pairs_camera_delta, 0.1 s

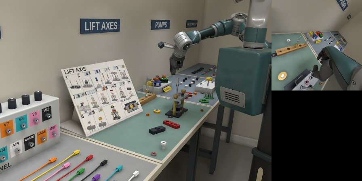R 197 -87 1463, -7 94 33, -1 -33 94, 11, tips 18 29 106, 17 65 108, 7 44 74, -10 40 66, -22 39 60. Base. Camera 504, 5 -96 -27

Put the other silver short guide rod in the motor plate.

position x=-21 y=+5 z=+52 rotation rx=+0.4 ry=+0.2 rz=-0.1 grip=+1 thumb thumb_x=+0 thumb_y=+0 thumb_z=+0 index index_x=+1 index_y=+0 index_z=+0 middle middle_x=+0 middle_y=+0 middle_z=+0 ring ring_x=+0 ring_y=+0 ring_z=-1 little little_x=+0 little_y=+0 little_z=+0 | base forward=+0 left=+0 turn_left=+0.0
